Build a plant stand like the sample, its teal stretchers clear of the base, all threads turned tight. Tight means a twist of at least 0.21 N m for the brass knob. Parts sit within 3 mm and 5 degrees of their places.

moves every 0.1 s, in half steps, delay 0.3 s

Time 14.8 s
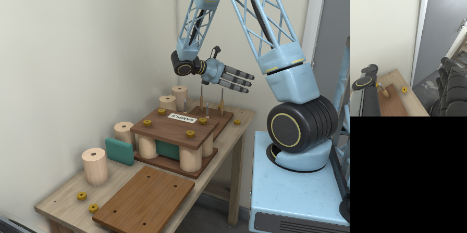C528 R559619580583539540543502410152t500408676i530590678m500590678r470590678e539498497

hold
R499502503502502503500t500503500i500497500m500497500r500497500
R500506507507504508500t500507500i500493500m500493500r500493500
R499512514514508515500t500510500i500490500m500490500r500490500
R499518522521514525500t500511500i500489500m500489500r500489500
R498524529529520534500t500509499i500489499m500489499r500489499
R498528536533524541500t500508499i500489499m500489499r500489499
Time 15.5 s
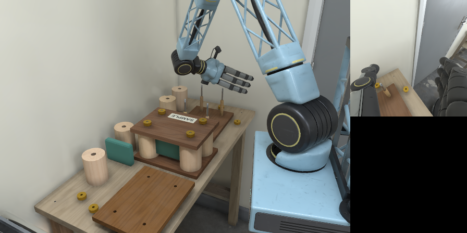C528 R559621581582542540540508409146t500414677i530583679m500583679r470583679e540498497

R497526539535528544500t500506500i500490500m500490500r500490500
R497524539535532544500t500506500i500490500m500490500r500490500
R497522539532534544500t500507500i500489500m500489500r500489500
R495522540531534542500t500508500i500488500m500488500r500488500
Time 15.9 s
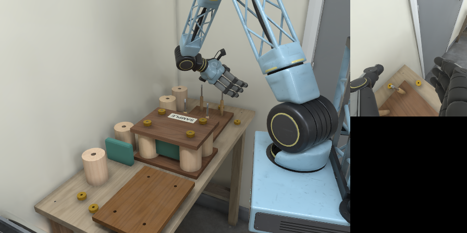C528 R558627589574556537514540410120t500425676i530569678m500569678r470569678e542498500

R498520540530536543500t500509499i500488500m500488500r500488500
R498520540529538541500t500509499i500488500m500488500r500488500e528502516
R500520539527540542500t500509500i500488500m500488500r500488500
R497520539526542540500t500510500i500488500m500488500r500488500
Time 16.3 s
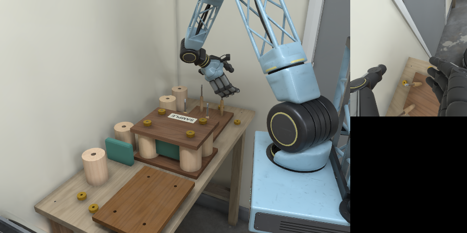C528 R557631596565568533482557420101t500432676i530557678m500557678r470557678e545499502

R497514539523544540500t500511500i500495500m500495500r500495500
R497512539522544538500t500511500i500495500m500495500r500495500
R498506540519546537500t500510500
R497502539518548538500t500510500
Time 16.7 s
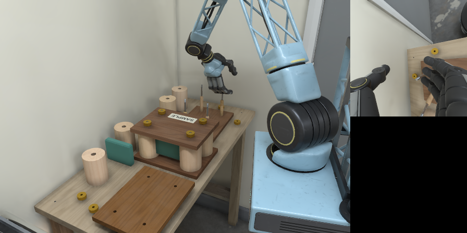C528 R556635604553580528443559442078t500442676i530544678m500544678r470544678e550500507

R497500543517550537500t500502500
R502500543516550535500t500501500i500499500r500499500
R498500540513552534500t500504500i500497500m500496500r500497500
R496498541511554535500t500505499i500493499m500494499r500494499
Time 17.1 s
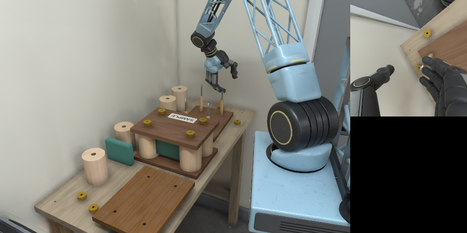C528 R555636613538590522412543478067t500452676i530542678m500542678r470542678e555502511

R500504539508554533500t500505499i500496499m500496499r500497499
R499508538505552532500t500506499r500498500
R497528534503548529500t500501501i500504501m500504501r500504501e532528539
R498552532502544524500t500500501i500504501m500504501
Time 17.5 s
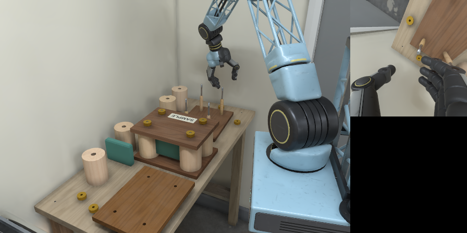C528 R554637621524596516404521517058t500456675i530538677m500537677r470537677e560505516

R500580528500540521500
R498600524499534519500
R500604521498530517500
R498598517499526514500
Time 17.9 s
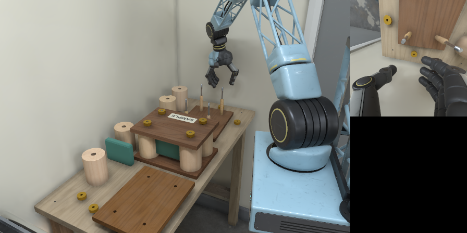C528 R554646627513598512410507543060t500457676i530541678m500541678r470541678e564513526

R498574513500520512500
R500550507500514507500
R500524504
R500510500
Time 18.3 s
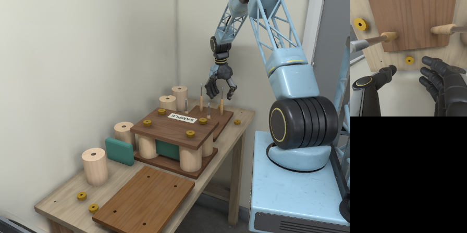C528 R553667631504600508420498561061t500456676i530541678m500541678r470541678e566525536

hold
hold
Rt500501500i500499500m500499500r500499500
R499502498t500504500i500496500m500496500r500496500
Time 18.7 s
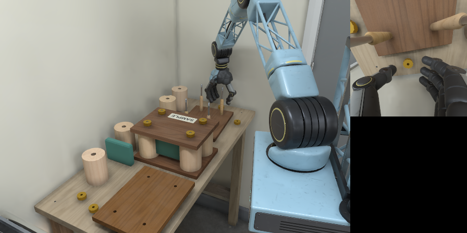C528 R553669632504600508421498562061t500456676i530541678m500541678r470541678e566527538

R500508500t500508500i500493500m500493500r500492500
R501516502t500510500i500490500m500490500r500490500
R503524501t500512500i500488500m500488500r500488500
R503528501t500513500i500488500m500488500r500488500
R502530499t500513500i500488500m500488500r500488500
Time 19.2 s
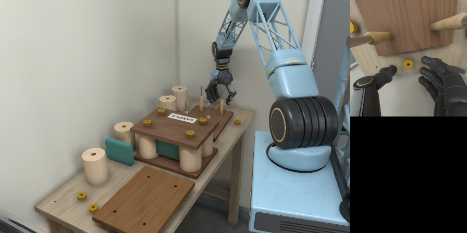C528 R553670632504600508421498562053t500461676i530537678m500537678r470537678e566528538

R500528500t500504499i500498499m500498499r500497499
R500524500t500512496i500493498m500493498r500493498
R502516499t500501500i500498500m500499500r500497500
R500512500t500504499i500498500m500498500r500498500
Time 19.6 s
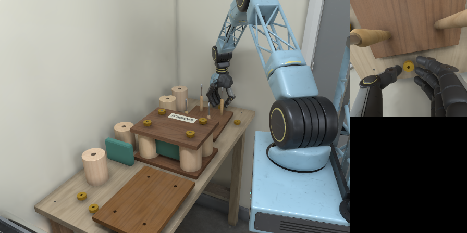C528 R554676632504600508421498562026t500474676i530523678m500523678r470523679e566531541

Rt500513496i500496499m500491498r500495499
Rt500523490i500491497m500486495r500490496
R501508497t500526489i500490497m500483495r500489496
Ri500491498m500481494r500491497
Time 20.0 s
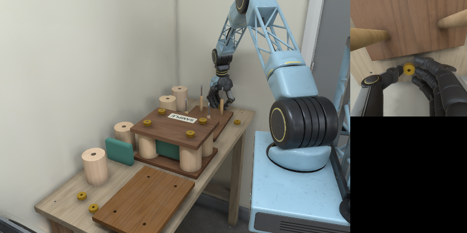C528 R554678632503600508421497562025t500476675i530520677m500525678r470519678e566532541

Rt500519493m500479494
R498508501500500500500t500515494m500481495r500499500
Rt500513495i500501500m500482495r500502500
Rt500511496i500502501m500483496r500503501
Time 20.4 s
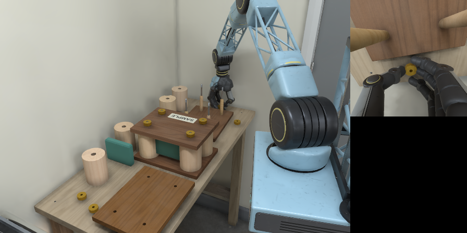C528 R554678632503600508421497562023t500482673i530511674m500528679r470509674e566532541

Rt500509497i500504501m500484496r500504501
Rt500508497m500485496
Rt500508497i500503501r500503501
Rt500508497
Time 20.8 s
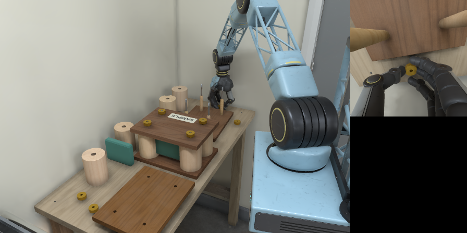C528 R554678632503600509421497562023t500481674i530511674m500528679r470510674e567532541

R497506499t500510497m500483495r500501501
R497500499t500511496i500499500m500482495r500499500
R497490499t500512496
R500466500m500482495
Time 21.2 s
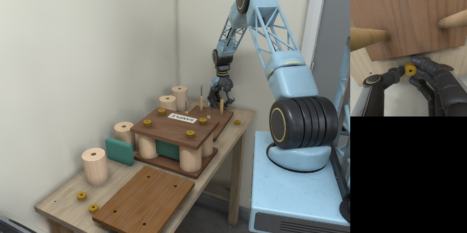C528 R554678632503600509421497562024t500480674i530514675m500527678r470513675e567532541

R500440500i500499500
R500414500t500510497
R500400500t500508497
R500388500i500501500m500483495r500501500
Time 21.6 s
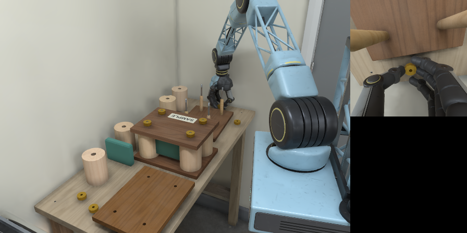C528 R554674632503600509421497562024t500481674i530513675m500528679r470512675e567529539

R500384500t500507498m500485496r500501501
R497386499i500502501
R495392496t500506498m500483495r500501501
R485410479498494501500m500484495
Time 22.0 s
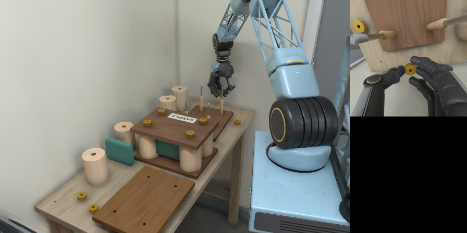C528 R554650632503600509421497562024t500480675i530513675m500527679r470512675e568518531

R471430462497488499500t500506498m500487496
R456458440497482499500i500501500r500501500
R442480425497478499500t500506498m500487496e495458452
R437494412498474501500m500486496
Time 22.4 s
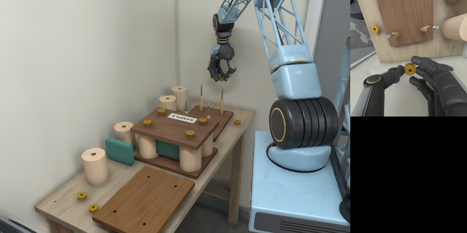C528 R551632628503600509419497558024t500479675i530515676m500527679r470513676e568508522

R435498408498472501500t500505499
R431500406497472499500t500506498
R429500407497472499500
R430498409497472499500
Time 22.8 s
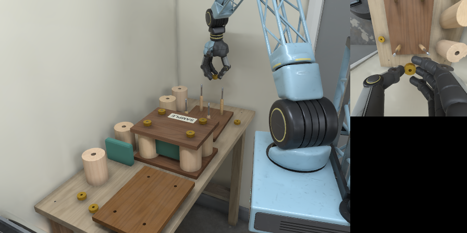C528 R540629613502600508411498546024t500479676i530515676m500526679r470514676e567500511

R432498408498472501500
R432498408498472501500
R432500408498474501500
R432498408498474501500
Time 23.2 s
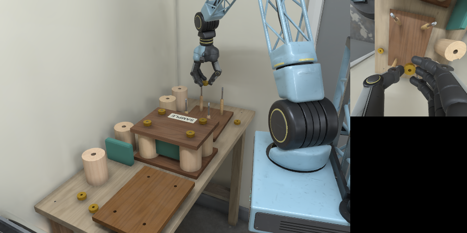C528 R525629592501600508403499525024t500478676i530515676m500526679r470514676e564493501

R432500408498472501500
R432498408497472499500
R432498408497472499500
R432500408498472501500e494488469
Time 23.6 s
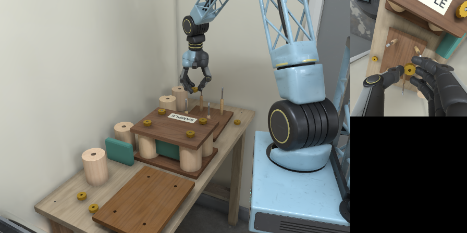C528 R512629575499600508400498508024t500478676i530515676m500526679r470514676e561488492

R432500408498472501500
R433498409498472501500
R430498409498472501500
R432500408498472501500
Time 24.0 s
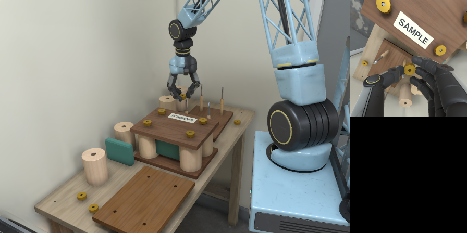C528 R499629555498600507401499488024t500478676i530515676m500526679r470514676e559486485

R432500408499472503500
R432500408499472503500
R432498408498474501500
R432498408498474501500
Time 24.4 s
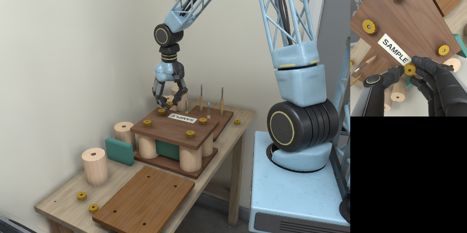C528 R483629534496600506406498466024t500478676i530515676m500526679r470514676e556484479

R430500409498472501500
R432500408501472502500
R432500408501472502500
R432500408501472502500e475506496
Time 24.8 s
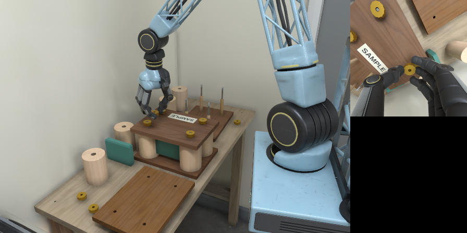C528 R471629517495600505413498451024t500478676i530515676m500526679r470514676e551484474

R431500410499472503500e470508501
R435504413498474501500
R438510418501476502500
R450532434501480502500
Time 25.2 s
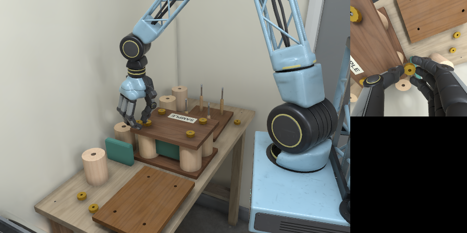C528 R457629498493600505425498434024t500478676i530515676m500526679r470514676e545485473

R466556453499484503500
R483584475498492501500
R494600490
R498612497
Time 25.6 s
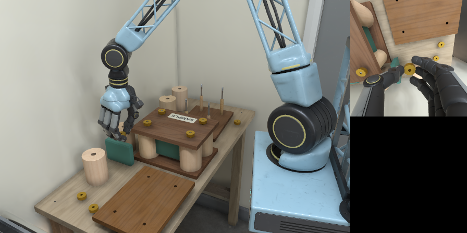C528 R446633483492600504436498423024t500478676i530515676m500526679r470514676e535488473

R500612500
R503608501
R503596501
R503578501
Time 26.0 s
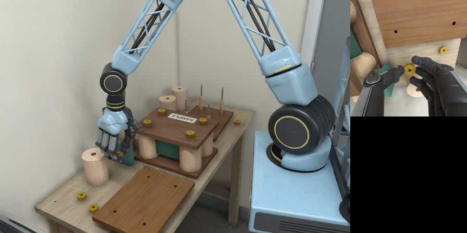C528 R444657480492600503438497422024t500478676i530515676m500526679r470514676e520498479

R501558502
R501534502
R501518502
hold
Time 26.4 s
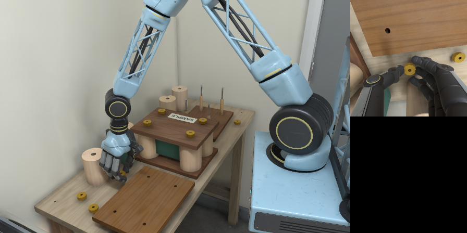C528 R444674480492600503438497422024t500478676i530515676m500526679r470514676e509506480

hold
hold
R500502500
R500506500
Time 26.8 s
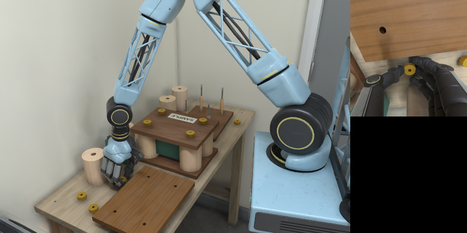C528 R444677480492600503438497422024t500478676i530515676m500526679r470514676e507507480

R500508500
R500508500
R502510499
R500500500
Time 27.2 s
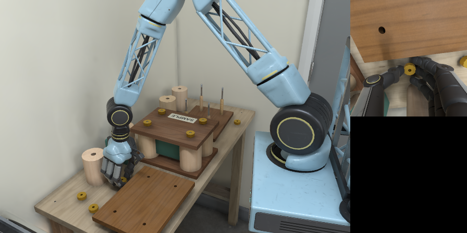C528 R444678480492600503438497422024t500478676i530515676m500526679r470514676e506508480

hold
R500500500
hold
hold
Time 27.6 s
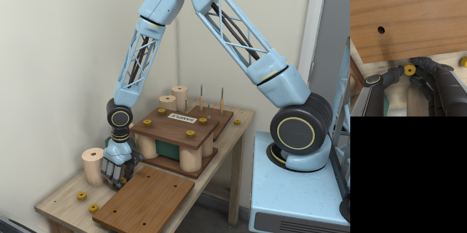C528 R444678480492600503438497422024t500478676i530515676m500526679r470514676e506508480

hold
R500498500t500506498m500488496
Rt500503499m500494498
Rt500499500m500500501
Ri500501500m500501500r500501500
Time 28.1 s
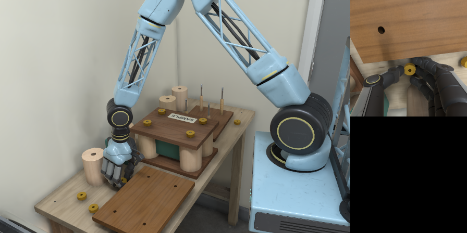C528 R444678480492600503438497422025t500478676i530515676m500526679r470514676e506508480

Rt500499500
R500498500t500499500i500502500m500501499r500502500
R500492500t500498500i500503500m500502500r500503500
R500484500500498500500t500494500i500508501m500505500r500508501
R500466500501496502500t500490499i500512501m500507499r500513501
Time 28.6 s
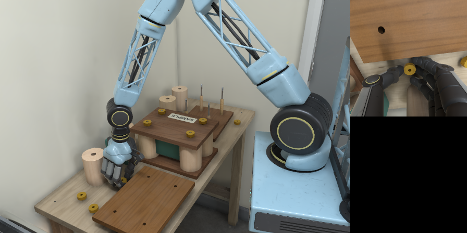C528 R444678480492600503438497422028t500476676i530516676m500528679r470515676e506508480

R497448502500494504500t500489500i500515501m500509499r500516501
R491432505500488512500t500488500i500515501m500510499r500516501
R487430510501480518500t500488500i500514501m500511500r500515501
R480440514503472526500t500487500i500513501m500512500r500513501
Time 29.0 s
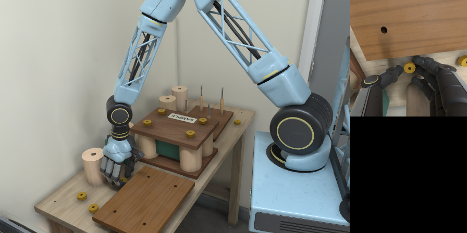C528 R444673480491599503439497421039t500470676i530525677m500533678r470524677e511504479

R473452513506466534500t500487500i500513500m500512500r500513500
R470462515509460539500t500487500i500513500m500512500r500512500
R472464519512460540500t500487500i500512500m500512500r500512500
R470460520514460540500t500487500i500512500m500512500r500512500
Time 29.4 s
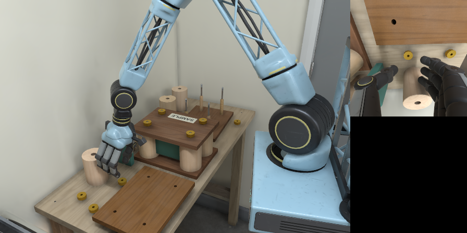C528 R440660482476597503453491412065t500457676i530541678m500545678r470541678e523497481

R469454518517462541500t500487500i500512500m500512500r500512500
R471454514518466538500t500487500i500512500m500512500r500512500
R477458511517472534500t500487500i500512500m500512500r500512500
R482470513514482524500i500509500r500509500
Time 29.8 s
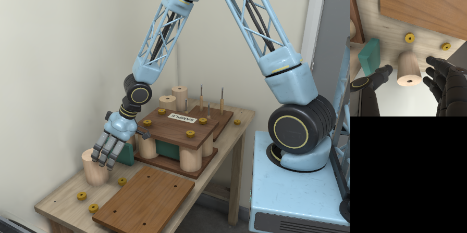C528 R432650486447585500486491401096t500441676i530557678m500561678r470557678e528493477

R489482509509490516500m500504500
R495492503504496507500m500500499
Rm500498500
R500498500
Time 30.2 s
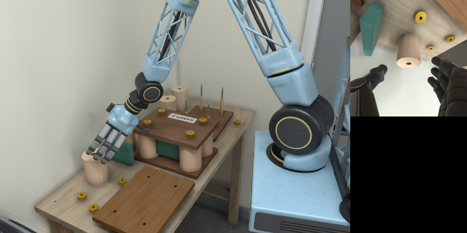C528 R428644488433575499501499400118t500430676i530568679m500572678r470568678e528491472

Rm500499500
R500500500t500502500i500499500m500499500r500499500
R498504501500496500500t500505500i500496500m500496500r500496500
R494510501500492500500m500495500
R488520503500486500500i500496500r500496500
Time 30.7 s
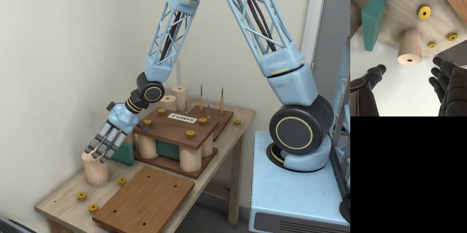C528 R428643488432573498503500400118t500429676i530570679m500570678r470569678e528491472

R483530503500482500500i500496500m500495500r500496500
R480538502500480500500t500502500i500496500m500495500r500496500
R480544502500484500500i500496500m500495500r500496500
R481546499498490501500t500503500i500496500m500495500r500496500
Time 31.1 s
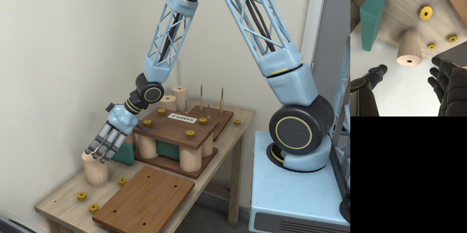C528 R426646488432573494510501400109t500433676i530566678m500566678r470565678e525494478

R483546498498494501500t500503500i500496500m500495500r500496500
R486542499t500504500i500496500m500495500r500496500
R489536497t500504500i500496500m500495500r500496500
R494526497t500504500i500496500m500495500r500495500e478518506
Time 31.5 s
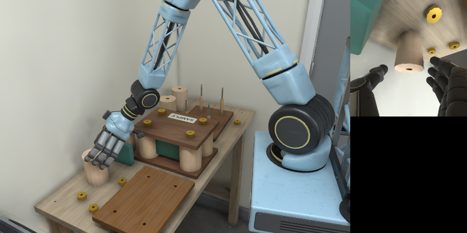C528 R422655488433573487519500402102t500435676i530561678m500560678r470561678e518502485

R495514499t500504500i500496500m500495500e489510504
R498506501t500504500i500495500m500495500r500495500e495504503
Rt500504500m500495500r500495500e497502499
Rt500504500i500495500m500499500r500495500
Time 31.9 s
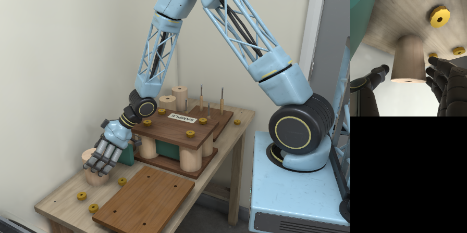C528 R420661488433573486520500402093t500438676i530557678m500554678r470556678e513506486

Rt500504500i500495500m500501500r500495500
Rt500504500i500495500m500501500r500495500
Rt500505500i500495500r500495500
Rt500505500i500495500r500495500
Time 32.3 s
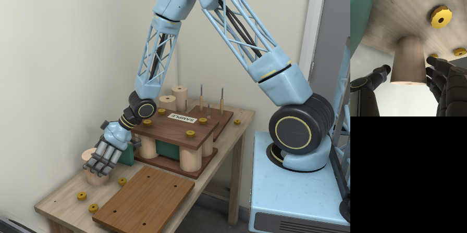C528 R420662488433573486520500402086t500442676i530552678m500552678r470551678e513506486

Rt500505500i500500499r500495500
Rt500505500i500501500r500495500
Ri500497500m500497500r500498500
Rt500516498i500491499m500492499r500492498
Rt500526495i500485498m500486499r500486497
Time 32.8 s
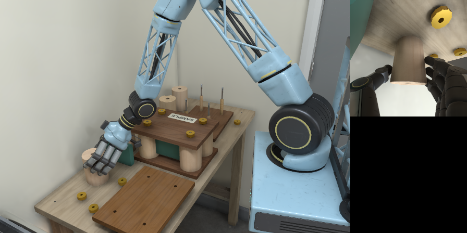C528 R420662488433573486520500402082t500447676i530548678m500553678r470545678e513506486

Rt500530494i500484498m500485499r500484497
Rt500530494i500483498m500484499r500483498
Rt500530494
R500494500
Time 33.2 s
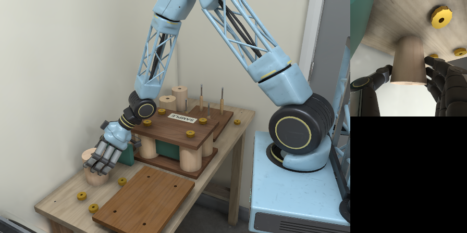C528 R420662488433573486520500402077t500450676i530547678m500551678r470544678e513506486

R500484500r500483497
R503466501501504497500
R506452503501508495500
R517438509502518487500
R526436513500526479500
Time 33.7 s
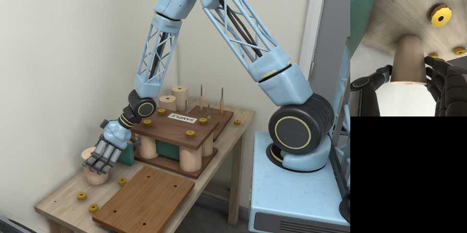C528 R420659488434574487519500402077t500450676i530546678m500550678r470544678e515504485

R532446511499530478500
R531464510499528478500
R527476507499528478500
R531474510499530478500e546492527
